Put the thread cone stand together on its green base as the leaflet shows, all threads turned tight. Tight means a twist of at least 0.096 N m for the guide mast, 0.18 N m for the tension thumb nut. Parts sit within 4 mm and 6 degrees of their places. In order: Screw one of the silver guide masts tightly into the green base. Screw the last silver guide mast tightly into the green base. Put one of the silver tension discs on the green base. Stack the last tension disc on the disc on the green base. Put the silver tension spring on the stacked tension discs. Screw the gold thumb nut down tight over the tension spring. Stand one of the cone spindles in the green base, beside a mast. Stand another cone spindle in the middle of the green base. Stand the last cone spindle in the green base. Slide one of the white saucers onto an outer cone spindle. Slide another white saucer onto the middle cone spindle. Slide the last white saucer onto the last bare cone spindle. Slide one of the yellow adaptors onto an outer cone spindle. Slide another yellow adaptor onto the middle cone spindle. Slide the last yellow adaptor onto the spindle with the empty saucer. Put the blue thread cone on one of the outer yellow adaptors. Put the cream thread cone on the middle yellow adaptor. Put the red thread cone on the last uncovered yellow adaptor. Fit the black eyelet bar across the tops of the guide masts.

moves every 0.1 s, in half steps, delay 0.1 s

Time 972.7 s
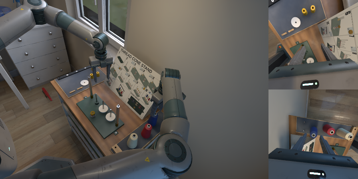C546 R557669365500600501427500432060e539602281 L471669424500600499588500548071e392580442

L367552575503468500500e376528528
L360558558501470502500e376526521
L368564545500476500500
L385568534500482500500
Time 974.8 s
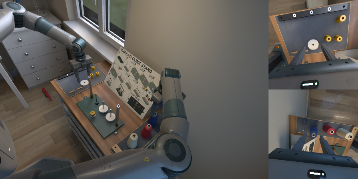C546 R556669365500600500427500432060e539602281 L438690441500600500574500567071e358591448

L499550498
L499550498
L499536498
L499520498500498500500
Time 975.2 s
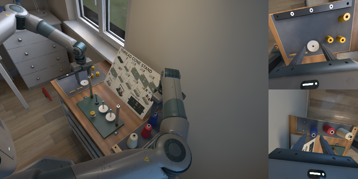C546 R556669365500600500427500432060e539602281 L438695441500600500574500567071e360595448

hold
hold
hold
L500498497500500500460
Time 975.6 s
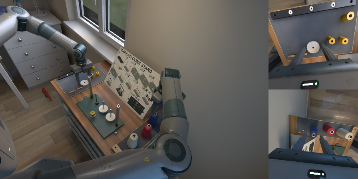C546 R556669365500600500427500432060e539602281 L438699441500600500574500568071e360596448

L499498498500500500460
L499498498500500500460
L499498498500500500490
L499498498500500500490
L499498498500500500490
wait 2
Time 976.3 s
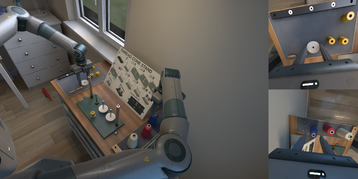C546 R557669365500600500427500432060e539602281 L438699441500600500574500568056e360596448

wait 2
Re497504507 L502476496e507486500
L509452491e504474499
Re497498507 L530422484e525460497
L554406472
L585406461
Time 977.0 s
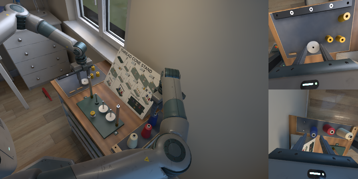C546 R556669365500600500427500432060e539603281 L439694440500600500574500568056e361593448

L607416447
L623430439
L629440430e631468475
L624444419
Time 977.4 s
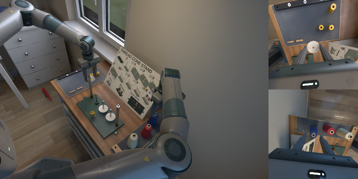C546 R556669365500600500427500432060e539602281 L454680433500600500573500568056e374586447

L613448407
L588456392
L558464387
L512474384
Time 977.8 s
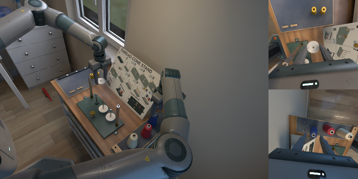C546 R557669365500600500427500432060e539601281 L473672420500600500573500568055e394582441

L475482391e521478488
L451492405
L445502424
L457514449
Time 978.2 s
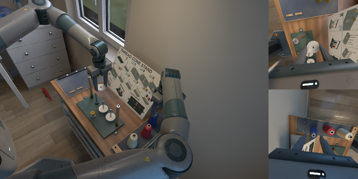C546 R557669365500600501427500432060e539601281 L473669402500600501574499568055e399578439

L474520469
L488518486
hold
hold
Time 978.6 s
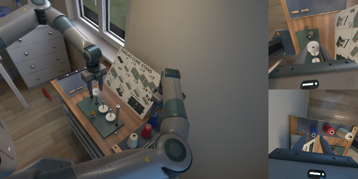C546 R557669365500600501427500432060e539601281 L468671396500600500574500568055e399579439

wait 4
L497500500
hold
hold
L497500500
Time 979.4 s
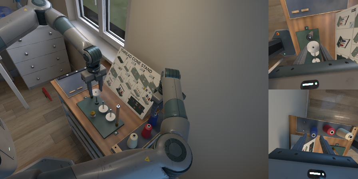C546 R557669365500600501427500432060e539601281 L467672396500600500574500568055e399579439

L497504500
L497508500
L499510498
L499510498
